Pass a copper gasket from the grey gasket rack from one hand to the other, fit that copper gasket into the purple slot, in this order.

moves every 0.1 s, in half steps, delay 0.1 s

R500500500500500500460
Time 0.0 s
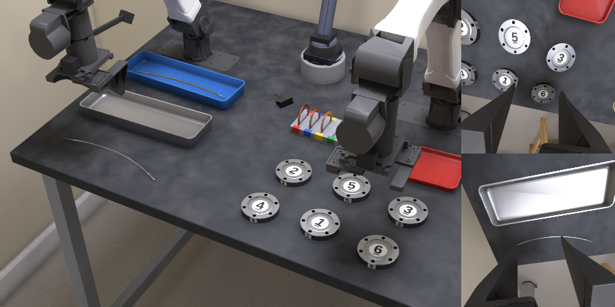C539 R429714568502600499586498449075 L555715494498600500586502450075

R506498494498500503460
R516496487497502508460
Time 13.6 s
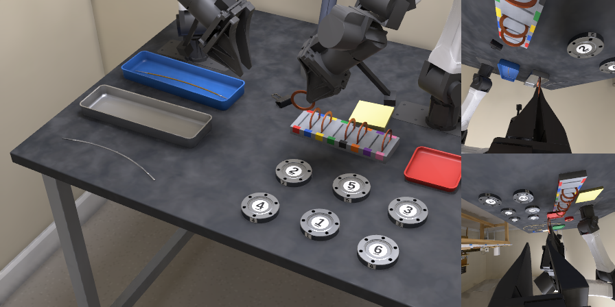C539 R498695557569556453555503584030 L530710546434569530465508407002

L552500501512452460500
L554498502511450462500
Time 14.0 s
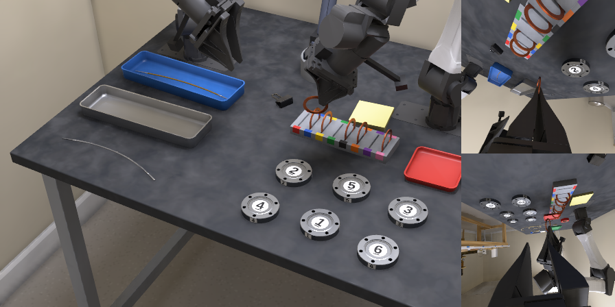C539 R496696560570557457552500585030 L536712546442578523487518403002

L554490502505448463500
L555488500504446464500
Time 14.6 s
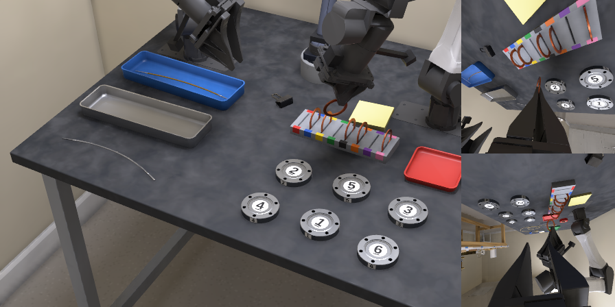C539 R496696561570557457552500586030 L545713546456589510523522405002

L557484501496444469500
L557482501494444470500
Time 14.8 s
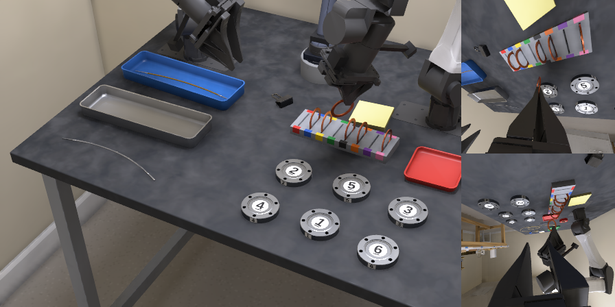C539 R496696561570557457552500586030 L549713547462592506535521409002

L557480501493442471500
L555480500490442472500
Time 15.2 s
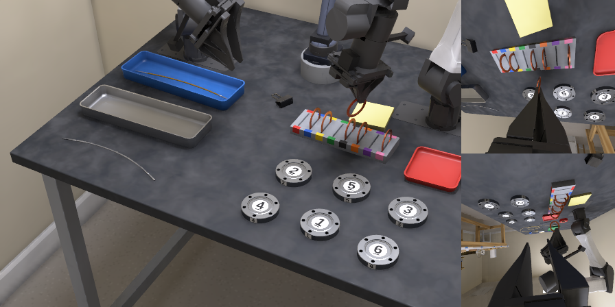C539 R496696561570557457552500586030 L555712547474596497557513419002

L562514500491442470500
L543530492490444479500
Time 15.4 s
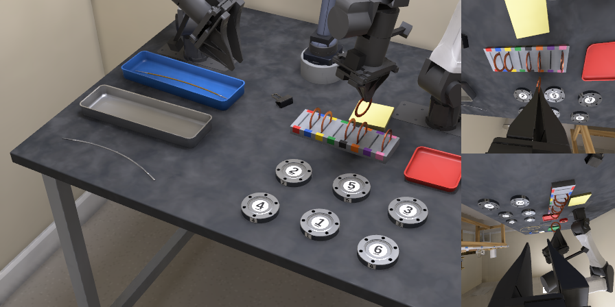C539 R496696561570557457552500586030 L558712547480598493567508427002

L527546484492446487500
L517550485494454491500
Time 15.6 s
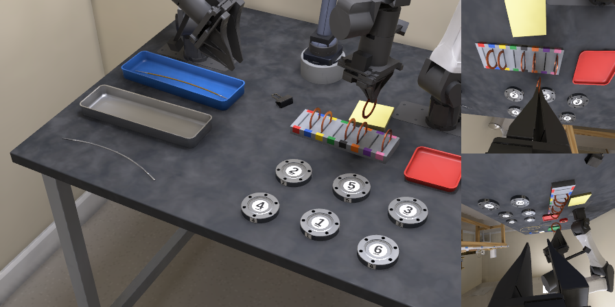C539 R496696561570557457552500586030 L561714546485598489576504435002

L503544485492464497500
L492528483492474502500
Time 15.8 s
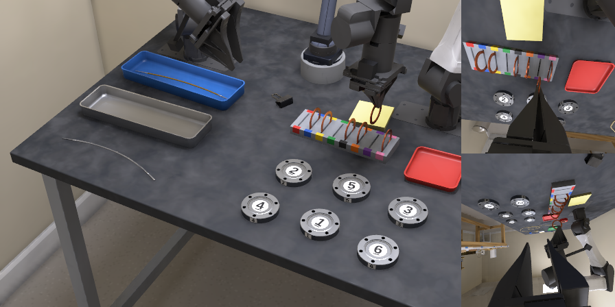C539 R496696561570557457552500586030 L563717547491599489582501442002

L489518483
hold
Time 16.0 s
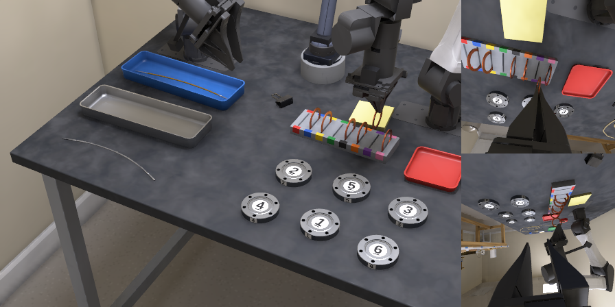C539 R496696561570557457552500586030 L563719546491599487584501447002

hold
L497510493493502503500
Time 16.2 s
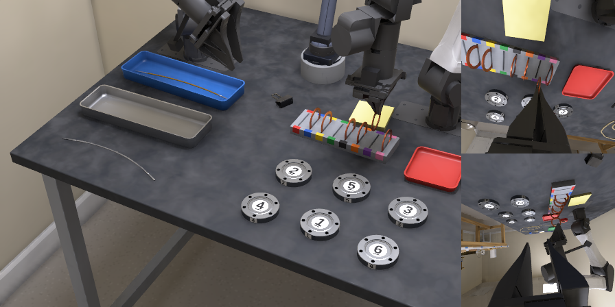C539 R496696561570557457552500586030 L562719546491599487585501448002

L499514497492510502500
L499526502491516503500
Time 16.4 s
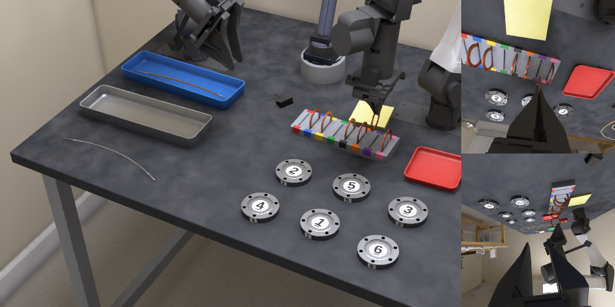C539 R496696561570557457552500586030 L562719546490599487585501448002

L498536503491516503500
L497542501492516502500
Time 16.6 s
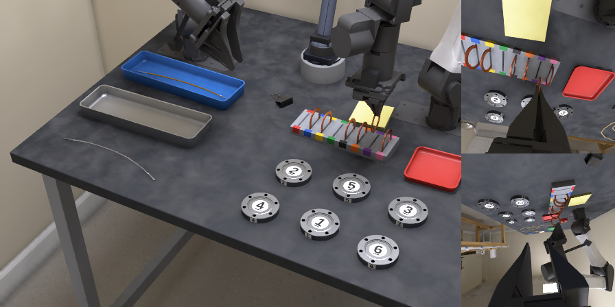C539 R496696561570557457552500586030 L563721547491599487584501446002

L498542496495510497500
L495534490
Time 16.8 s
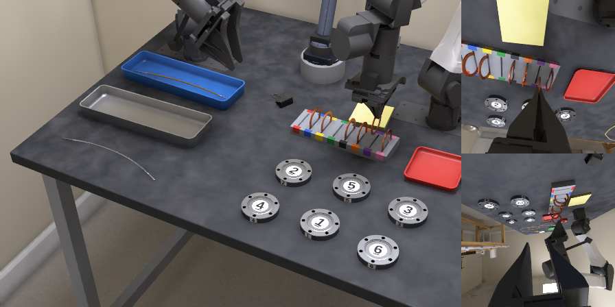C539 R496696561570557457552500586030 L563724548491599487582500443002

L493524488497506498500
L494516491497504498500
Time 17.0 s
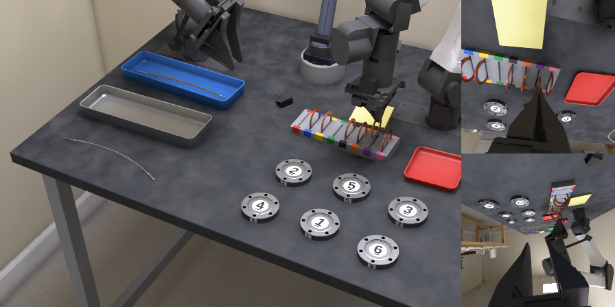C539 R496696561570557457552500586030 L563726548491599487582500443002

L497510493498502499500
hold
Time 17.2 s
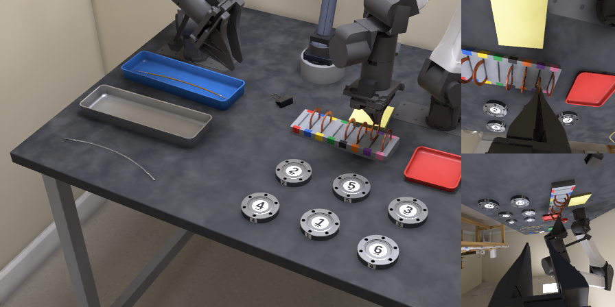C539 R496696561570557457552500586030 L563726548491599487582500442002

hold
L497506498500494500500
L494506498500488500500
L494508498
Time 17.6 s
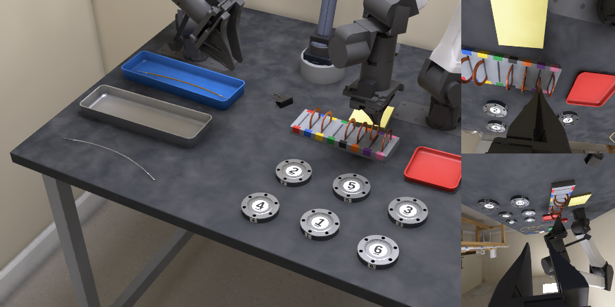C539 R496696561570557457552500586030 L563726548491599487582500443002

L496510499501488498500
L497514501502492497500
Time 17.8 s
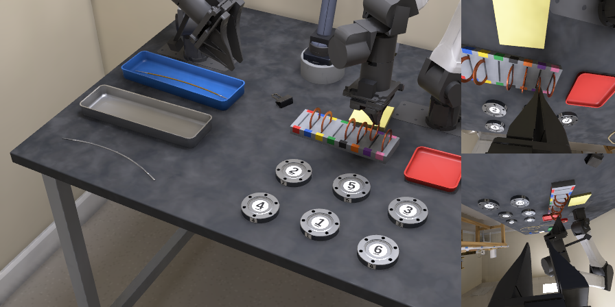C539 R496696561570557457552500586030 L562727548492599488583500445002

L500518500503494492500
L500520500504496491500
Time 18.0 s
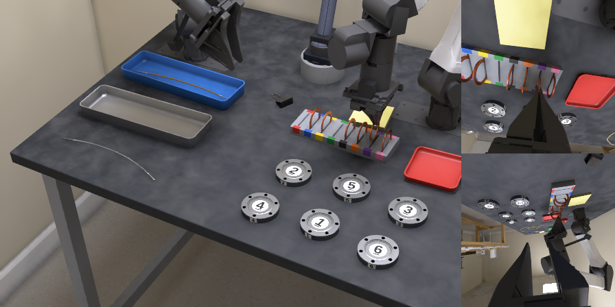C539 R496696561570557457552500586030 L562727548493599488584500446002

L500520500
L498520496498502499500
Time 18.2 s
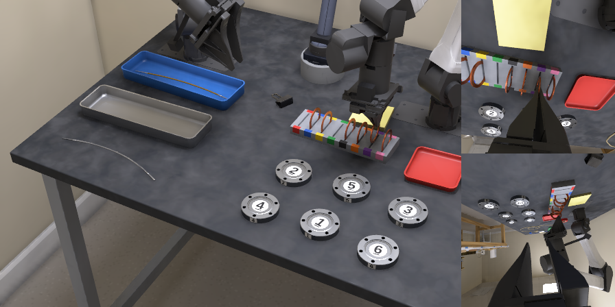C539 R496696561570557457552500586030 L563728548495599490584498446002

L497520493493506507500
L495524492492510512500
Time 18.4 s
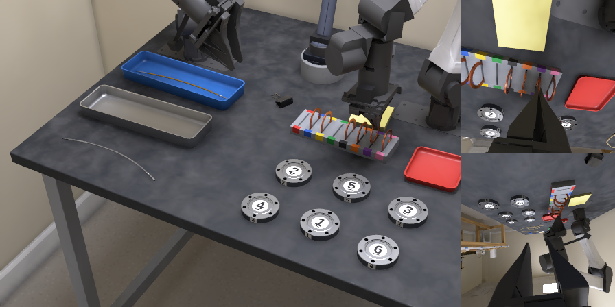C539 R496696561570557457552500586030 L563728548495599490584498445002

L492528490491510513500
L492522490
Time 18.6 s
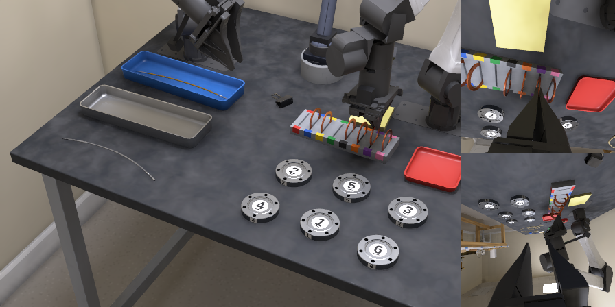C539 R496696561570557457552500586030 L563731548493599489583499444002

R501498517
hold
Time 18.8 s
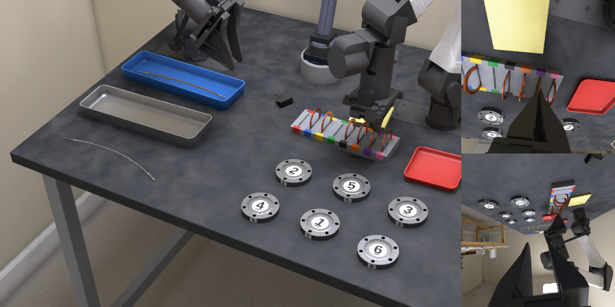C539 R496696561570557457552500586030 L563731548492599488582500443002

hold
R501498517 L489508491495504508517
hold
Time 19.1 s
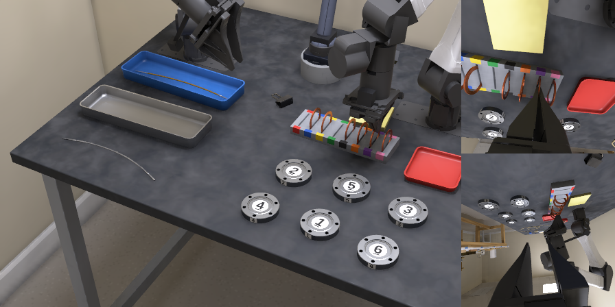C539 R496696561570557458552500586030 L563731548492599488582500443002

hold
hold
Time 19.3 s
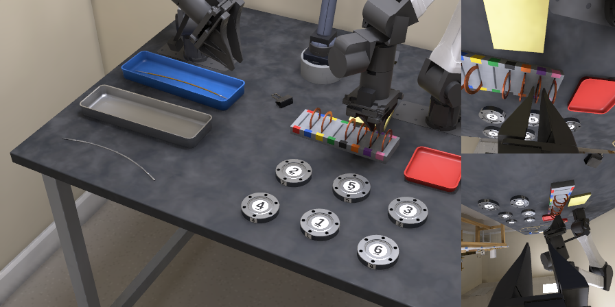C539 R496696561570557458552500586030 L562732548491599488582500443019

L496494495498502503500
L502474501500500500500
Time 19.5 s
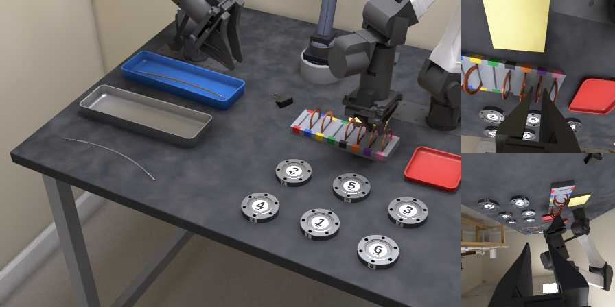C539 R496696561570557458552500586030 L562732548490599487582501443019

L503452502503500499500
L504426501504500501500
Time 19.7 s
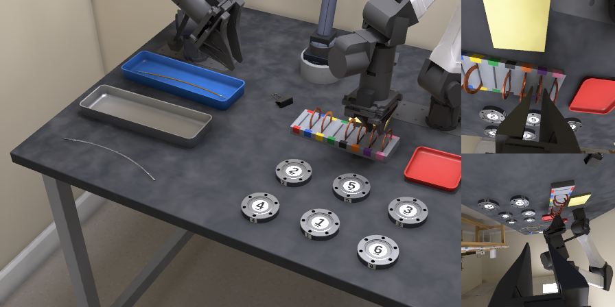C539 R496696561570557458552500586030 L562731548491599488582500443019

L507402497
L516388494
